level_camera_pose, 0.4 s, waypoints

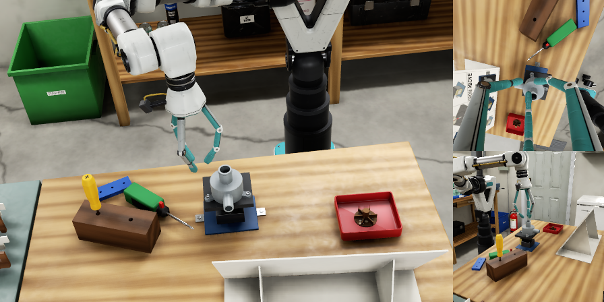R -146 982 1016, 5 99 -9, 30 8 95, 29, tips 0 -21 200, 18 10 199, -18 10 199. Camera 1198, -6 68 73, 100 8 0
R464746504505599491530508595029t500500500i500500500m500500500

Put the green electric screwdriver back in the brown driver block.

R464745504505599491530508595029i500501500
